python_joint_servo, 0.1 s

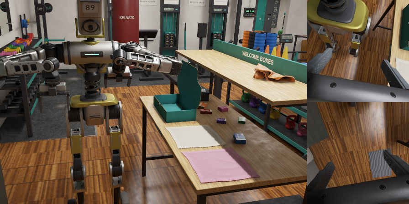R joints 79 54 -77 125 -93 97 -110, 355 -191 270, 0 0 -100, 0 100 0, 110. L joints 78 40 -73 129 124 -102 95, 201 120 327, -57 0 -82, 0 100 0, 110. Torso joints 484. Base. Camera 1686 -63 750, -91 24 -33, 24 97 2
right.servo_j([1.379, 0.947, -1.351, 2.177, -1.627, 1.685, -1.926])
right.gripper.move(0.110)
left.servo_j([1.357, 0.705, -1.269, 2.249, 2.171, -1.784, 1.657])
left.gripper.move(0.110)
torso.move(0.484)
base.move(0.000, 0.000, 0.000)

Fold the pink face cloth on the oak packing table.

right.servo_j([1.378, 0.941, -1.354, 2.164, -1.628, 1.685, -1.934])
left.servo_j([1.354, 0.704, -1.271, 2.237, 2.169, -1.789, 1.648])
base.move(0.007, 0.000, 0.000)
